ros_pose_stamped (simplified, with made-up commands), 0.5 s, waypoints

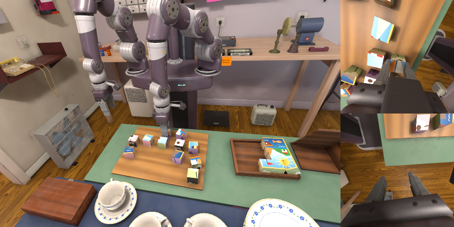R 289 -272 901, 0 0 -100, 99 10 0, 60. L 317 9 811, 0 0 -100, -100 -7 0, 38. Base. Camera 894 202 1357, -78 -22 -59, -20 98 -9
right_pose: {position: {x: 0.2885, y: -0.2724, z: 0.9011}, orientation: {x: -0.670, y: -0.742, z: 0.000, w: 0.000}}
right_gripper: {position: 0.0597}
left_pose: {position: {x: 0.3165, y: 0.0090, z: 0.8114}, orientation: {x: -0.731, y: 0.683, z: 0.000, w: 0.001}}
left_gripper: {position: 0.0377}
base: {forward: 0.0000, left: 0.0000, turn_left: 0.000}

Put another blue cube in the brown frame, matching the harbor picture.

left_pose: {position: {x: 0.3181, y: 0.0137, z: 0.8472}, orientation: {x: -0.740, y: 0.673, z: 0.002, w: 0.001}}
left_gripper: {position: 0.0000}
base: {forward: 0.0000, left: -0.0001, turn_left: 0.000}
